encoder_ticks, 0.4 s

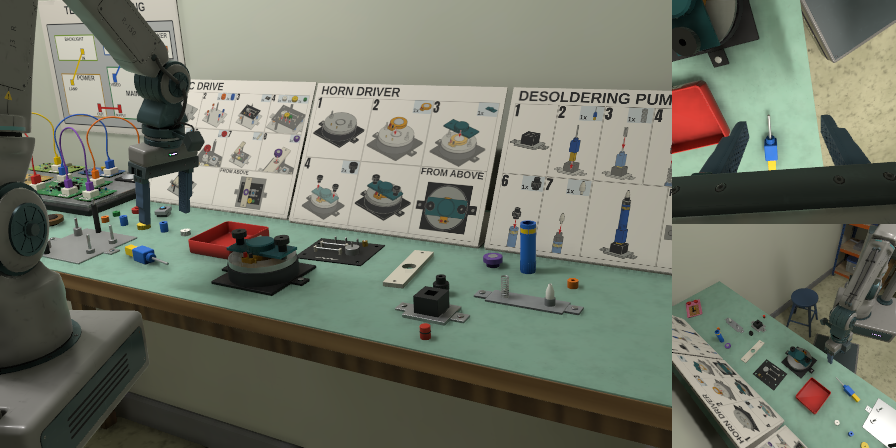R joints 7 14 -8 125 15 42 -86, 439 -63 128, 2 14 -99, -87 50 5, 73. Torso joints 532. Base. Camera -769 -611 518, 93 19 -32, 18 -98 -8
2131,2211,1961,3474,2220,2529,1069,73,532,0,0,2048

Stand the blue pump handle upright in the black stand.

2136,2316,2013,3388,2334,2502,1075,70,532,0,0,2048
